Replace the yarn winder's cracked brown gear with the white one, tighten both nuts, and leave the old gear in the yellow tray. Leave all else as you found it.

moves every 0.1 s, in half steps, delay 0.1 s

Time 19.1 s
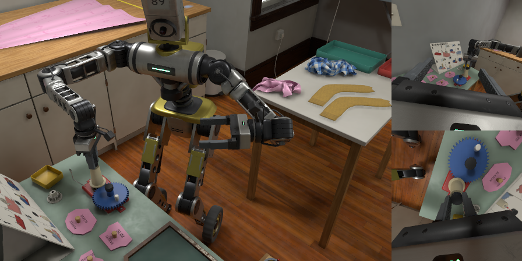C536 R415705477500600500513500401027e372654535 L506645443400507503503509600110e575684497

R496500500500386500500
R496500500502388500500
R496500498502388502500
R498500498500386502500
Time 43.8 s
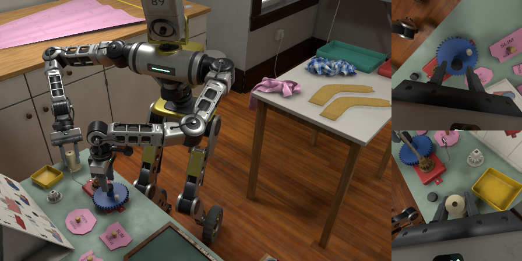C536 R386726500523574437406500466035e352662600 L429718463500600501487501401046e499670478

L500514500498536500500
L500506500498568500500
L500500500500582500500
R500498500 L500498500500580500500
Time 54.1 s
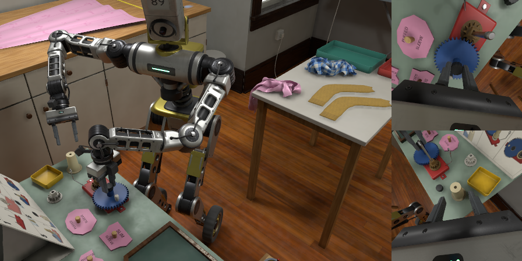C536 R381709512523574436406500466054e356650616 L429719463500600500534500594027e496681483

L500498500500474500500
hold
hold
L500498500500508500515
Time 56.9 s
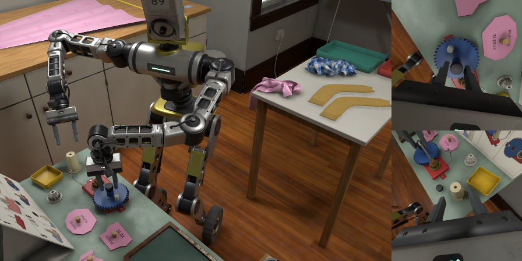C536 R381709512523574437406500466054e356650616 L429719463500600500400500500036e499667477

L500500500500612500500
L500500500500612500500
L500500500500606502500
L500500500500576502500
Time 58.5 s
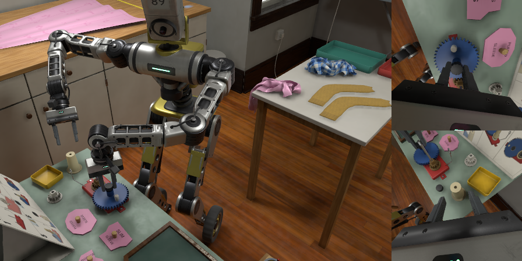C536 R381709512523574437406500466054e356650616 L429719463500600500418500442027e500667477

L498500502502386500500
L498500502502386500500
L498500502500386500500
L498500502500386502500e498508502
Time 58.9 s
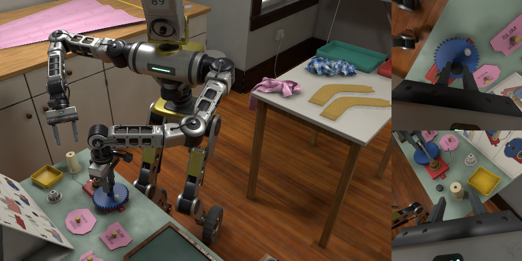C536 R381709512523574437406500466054e356650616 L429719463501600500488500401027e499670478

L498500502502386502500
L498500500502386502500
L498500500500386502500
L498500500500386502500
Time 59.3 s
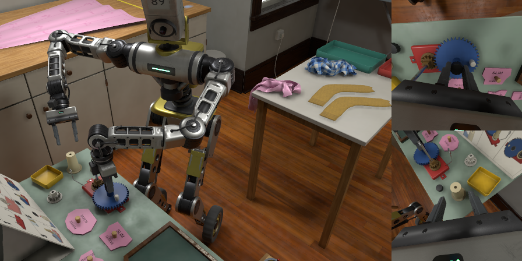C536 R381709512523574436406500466054e356650616 L429719463500600500566499425027e499673479

L498500500502386502500e498512504
L498500500500386502500
L498500500500388502500
L498500500500388502500
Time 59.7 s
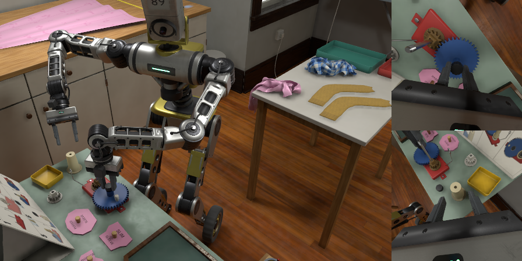C536 R381709512523574437406500466054e356650616 L429719463501600500600499499027e498675480

L498500500500386502500
L498500500500386502500e498514508
L498500500500386502500
L498500500500386502500
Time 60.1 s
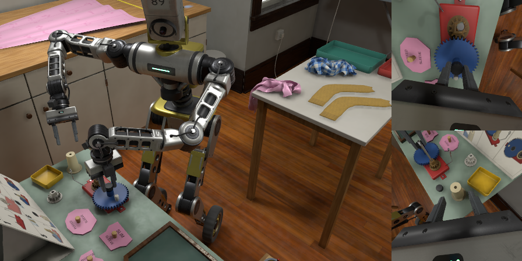C536 R381709512523574436406500466054e356650616 L429719463501600500568499573027e497679482

L498500500500394502500
L498500500498434502500
L500500500498476500500
hold
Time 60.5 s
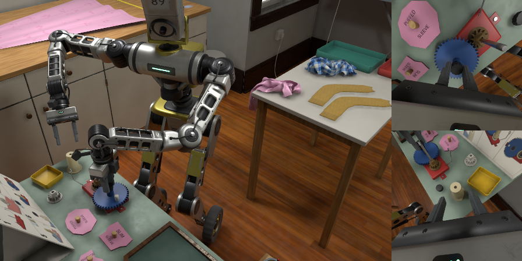C536 R381709512523574437406500466054e356650616 L429719463500600501524499597027e495681484

hold
L498500500500506502515
L498500500500520500509
L500500500498556500500e508486490
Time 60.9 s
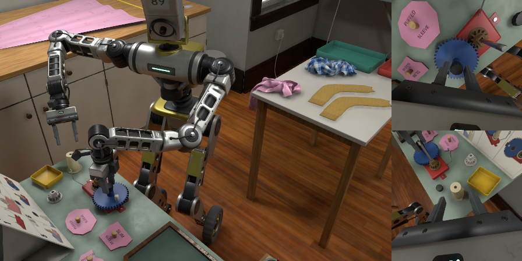C536 R381709512523574437406500466054e356650616 L429719463500600501530499595037e495681484

L500500500498590500500
L502500500500606500500
L500500500500610500500
L500500500500612500500
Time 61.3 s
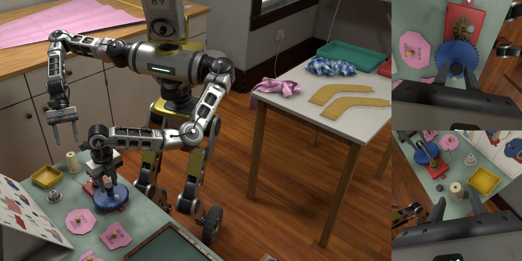C536 R381709512523574436406500466054e356650616 L429719463500600500586500552036e497678481

L500500500500612500500
L500500498500610500500e508482490
L502500500500610500500
L500500500500610500500
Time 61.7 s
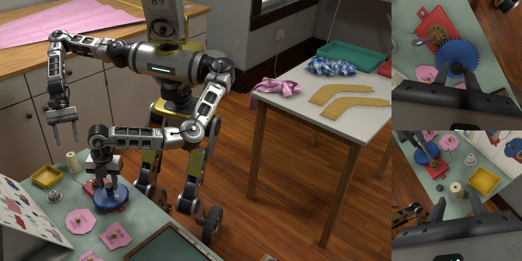C536 R381710512523574437406500466054e356650616 L429719463500600500596500473036e498674479

L500500500500612500500
L500500498500612500500
L500498500500610500500
L500500500500610500500e502484494
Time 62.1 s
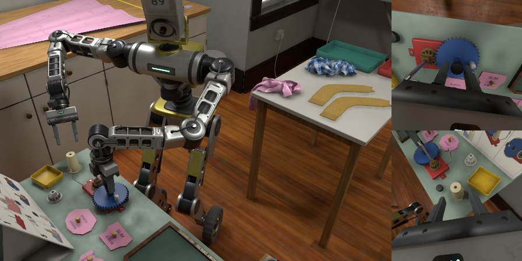C536 R381709512523574436406500466054e356650616 L429719463500600500546500411036e499672478

L500500500500610500500
L500500500500610500500
L500500502500612500500
L500500500500612500500
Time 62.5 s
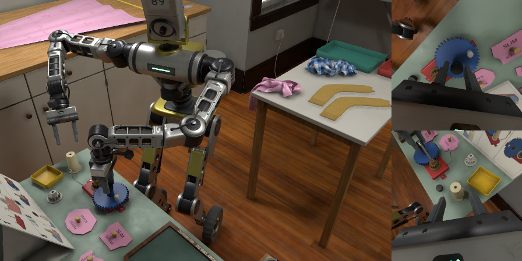C536 R381709512523574436406500466054e356650616 L429719463500600501466501406036e499669478

L500500500498610500500e502482494
L500500500498610500500
L500500500500612500500
L500500500500612500500
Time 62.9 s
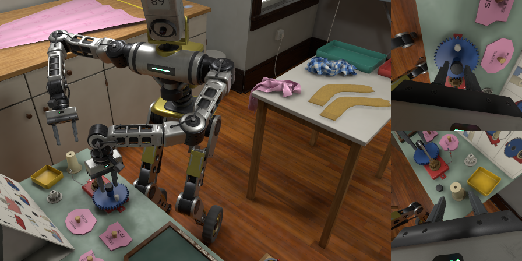C536 R381709512523574437406500466054e356650616 L429719463500600500408500460036e500667477

L500500500500610500500
L500500500500610500500
L500500500500612500500
L500500500500612500500
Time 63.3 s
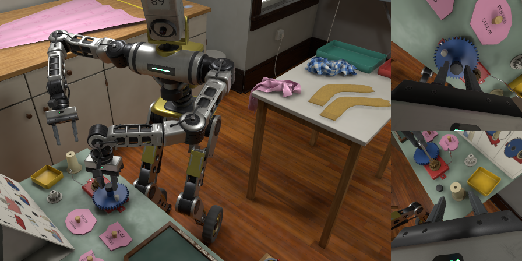C536 R381709512523574436406500466054e356650616 L429719463500600500408500540036e500665476

L500500500500604500500e502488498
L500500498500576500500
L500498500500544500464
L500500500500514500500
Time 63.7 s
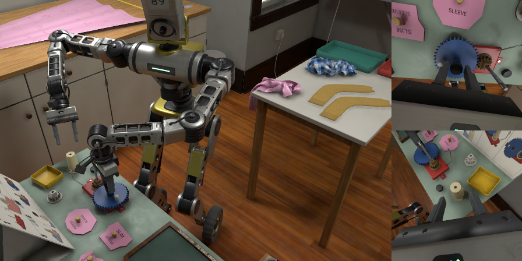C536 R381709512523574436406500466054e356650616 L429719463500600500445500583027e500664476

L500500502500488502500
L500500502500446500500
L500500502500410500500
L500500502500392500500
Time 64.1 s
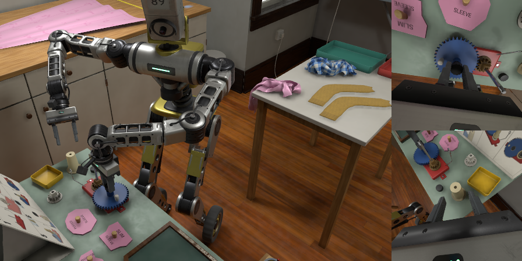C536 R381709512523574437406500466054e356650616 L429719463500600500420500560026e500665476

L500500502500390500500e498502500
L500500502500388500500
L498500502502388500500
L498500502502388500500
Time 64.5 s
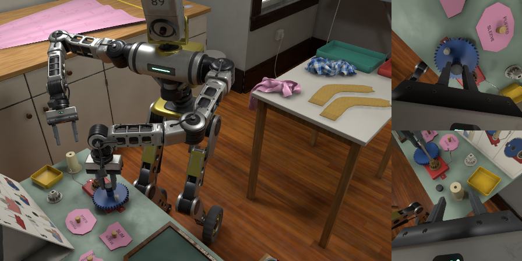C536 R381709512523574437406500466054e356650616 L429719463500600500402500482026e500666477

L498500502500390500500
L498500502500390500500
L498500502500388500500e500508504
L498500502500388500500
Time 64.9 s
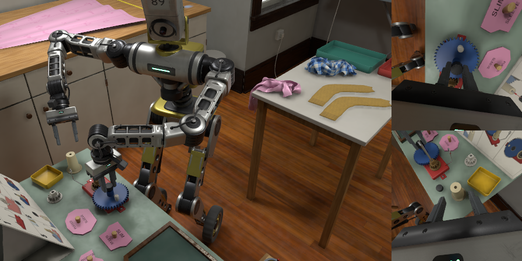C536 R381709512523574436406500466054e356650616 L429719463500600500446500416026e499668477

L498500502500388502500
L498500502500390502500
L498500502502390500500e498504502
L498500502502390500500
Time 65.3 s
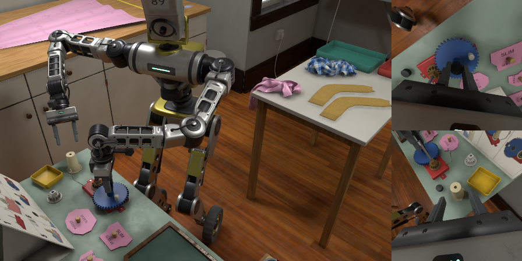C536 R381709512523574437406500466054e356650616 L429719463500600500524500403026e499670478

L498500500500390502500
L498498500500388502500
L498498500500388500500
L498498500500390502500
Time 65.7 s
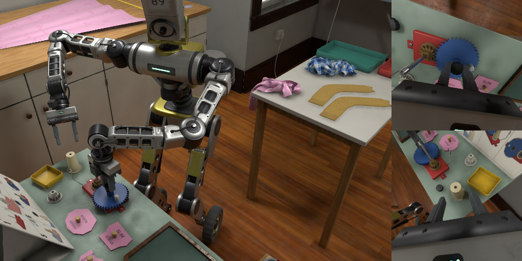C536 R381709512523574437406500466054e356650616 L429719463501600500587499451026e498673479

L498498500500390502500
L498498500500388500500e496510506
L498498500500388502500
L498498500500390502500
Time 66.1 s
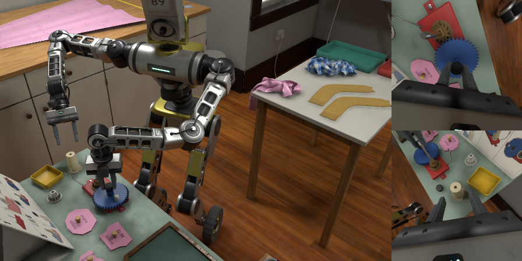C536 R381709512523574437406500466054e356650616 L429718463500600500595500531026e498676480

L500500500500398500500
L500498500500434500500
L500494500
L500494500500496500500
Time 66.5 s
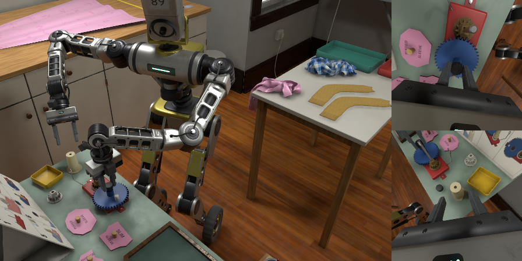C536 R381709512523574436406500466054e356650616 L429718463500600500569500572026e497678482

hold
hold
hold
L500490500
L504480498
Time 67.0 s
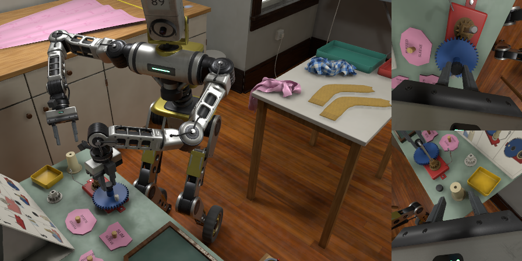C536 R381709512523574437406500466054e356650616 L429717463500600500569500572026e497678482

L518478490500496500500e518488488
L538486480500490500500e540486478
L560504471500484500500e560496477
L574522465500480500500e572514483
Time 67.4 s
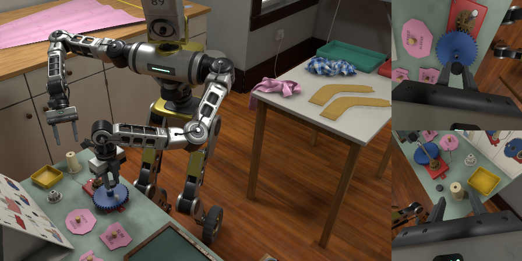C536 R381709512523574436406500466054e356650616 L436714459500600500564500577026e504676478

L578536463502476500500e572524491
L572544465502476500500
L558546471500482500500
L540544480498488500500
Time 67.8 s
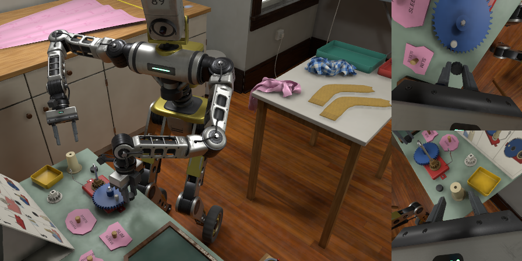C536 R381709512523574436406500466054e356650616 L451723452500600501551500586026e518681477

L520534490500492500500
L508522496
L502510498
L500504500
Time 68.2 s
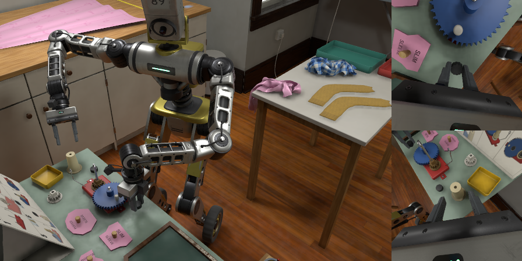C536 R381709512523574437406500466054e356650616 L454728450500600501548500588026e520683477

hold
hold
L500510500
L500520500
L500526500
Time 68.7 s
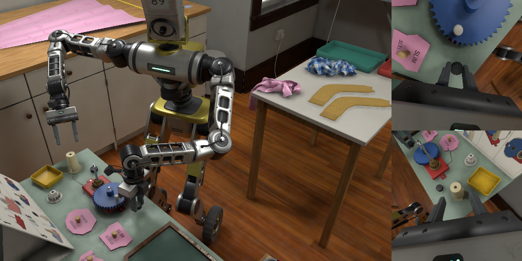C536 R381709512523574436406500466054e356650616 L454730450500600501548500588026e520684478

L500522500
L500516502
L500510500500500500515
L500504500500500500511
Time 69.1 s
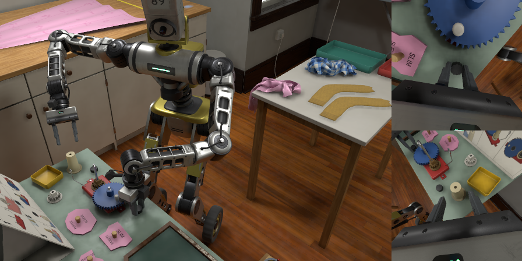C536 R381709512523574437406500466054e356650616 L454734450500600501548500588026e520686479

hold
hold
hold
hold
L500486500
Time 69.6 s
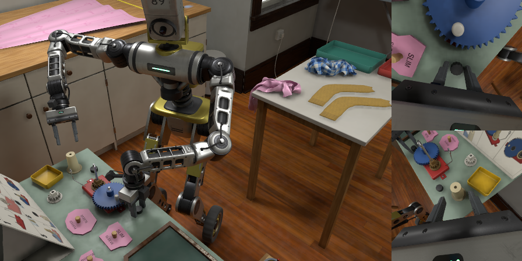C536 R381709512523574437406500466054e356650616 L454734450500600501548500588037e520686479

L498472500500500502500
L490454504510502516500
L480444508522506532503
L468440512532508548500e524498496
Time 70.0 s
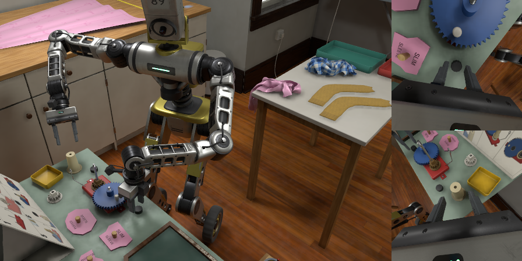C536 R381709512523574436406500466054e356650616 L452725451488599508550499587040e522684478

L458444516536508556495
L454450516534508556500
L456456516530506550500
L460466516526504542500
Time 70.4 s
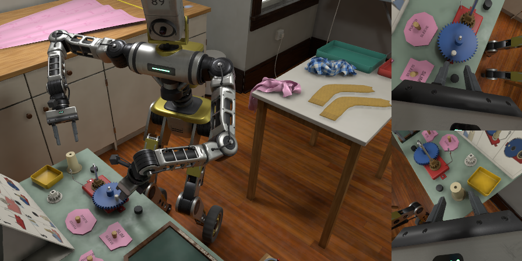C536 R381709512523574437406500466054e356650616 L443714455453582532555499583035e524687479

L466476514520504532500
L474492512510502518500
L484504508504500506500
L492506506
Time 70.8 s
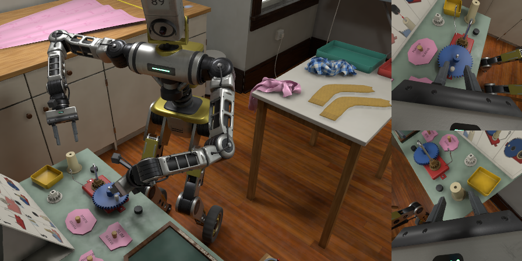C536 R381709512523574436406500466054e356650616 L437712457442570540557500582035e522690481

L498504502500500500500
hold
L500500500
hold
L496506504
L490514508
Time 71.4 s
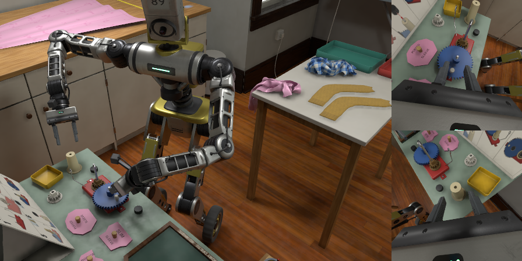C536 R381709512523574437406500466054e356650616 L437712457441570540557500582035e522690481

L480526514
L470534520
L466538522
L470538522
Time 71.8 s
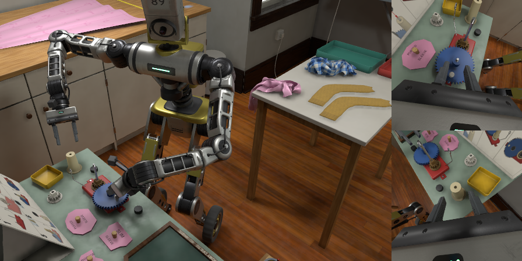C536 R381709512523574437406500466054e356650616 L432718461442570541557500582035e519693483

L478528516
L486518510
L494508504
L498504502
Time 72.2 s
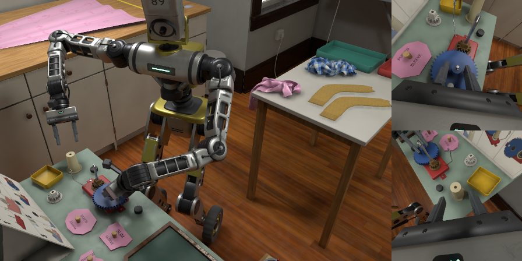C536 R381709512523574437406500466054e356650616 L427723464442570540557500582035e517695485

hold
L500500500500500500465
hold
hold
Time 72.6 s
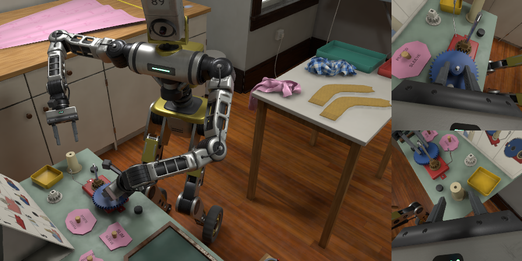C536 R381709512523574437406500466054e356650616 L427723464442570540557500582023e517695485

hold
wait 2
R508500494500500500505 L500488500
R518498486 L500472500
R536498472502502502500 L500446500
